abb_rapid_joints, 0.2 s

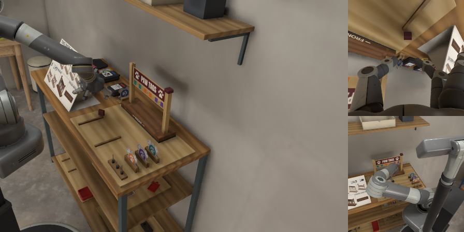R joints -62 58 -80 132 -51 -72 19, 597 26 163, 53 16 -83, -21 98 5, 42, tips 0 -33 176, 30 125 157, 0 32 178, -30 124 157. Torso joints 828. Base. Camera -377 -841 937, 75 33 -57, 47 -88 10
MoveAbsJ [-62.4,58.5,-80.2,131.7,-51.1,-72.3,18.5], vmax, fine, tool0;
g_MoveTo 42.0;
Set_thumb [0.0,-33.4,175.8];
Set_index [30.3,124.7,157.0];
Set_middle [0.0,31.8,177.9];
Set_ring [-30.3,124.1,157.0];
Set_torso [828.4];
Set_base [0.0,0.0,0.0];

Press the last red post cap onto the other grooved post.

MoveAbsJ [-59.9,61.7,-72.4,136.1,-36.0,-73.8,8.2], vmax, fine, tool0;
g_MoveTo 42.3;
Set_thumb [0.0,-33.7,175.5];
Set_index [30.3,125.0,156.7];
Set_middle [0.0,32.0,177.9];
Set_ring [-30.3,124.4,156.7];
